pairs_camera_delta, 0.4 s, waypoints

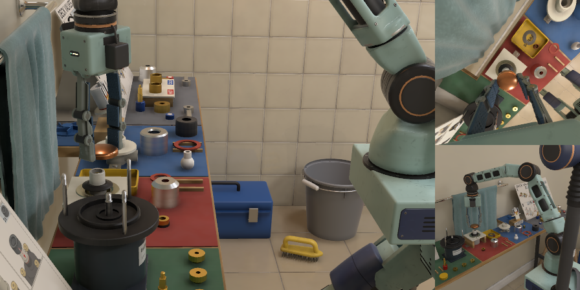R -187 -6 1058, -2 93 36, 54 -29 79, 52. Base. Camera 521, 3 -93 -36

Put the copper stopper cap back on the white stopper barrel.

position x=-9 y=+17 z=+8 rotation rx=+0.0 ry=-0.2 rz=+0.6 grip=-12
